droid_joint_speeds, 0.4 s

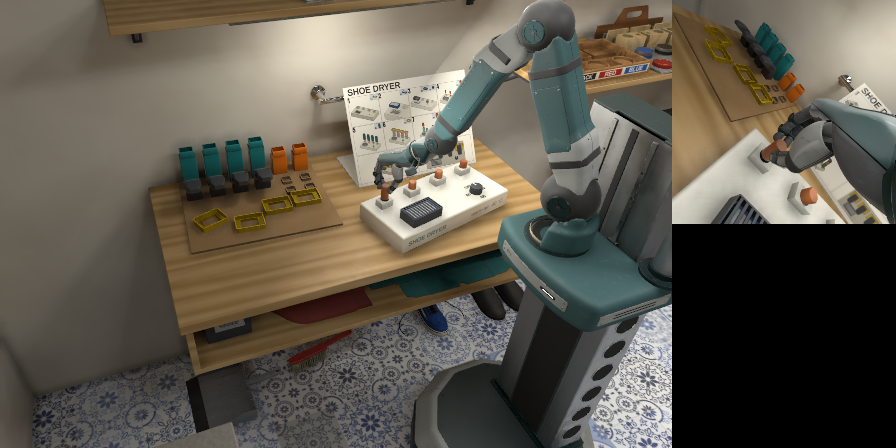R joints 65 18 138 -19 2, 268 -408 924, 7 -9 -99, 40 -91 11, 14, tips 15 33 124, 24 62 125, 6 62 125. Torso joints 628. Base. Camera 848 669 1751, -29 -73 -62, -93 37 1

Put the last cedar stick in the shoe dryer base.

[0.00, 0.01, 0.01, -0.01, 0.00, 0.99, 0.000, 0.000, 0.000, 0.000, 0.000, 0.000, 0.000, 0.000, 0.000, 0.000, 0.000, 0.000, 0.000]
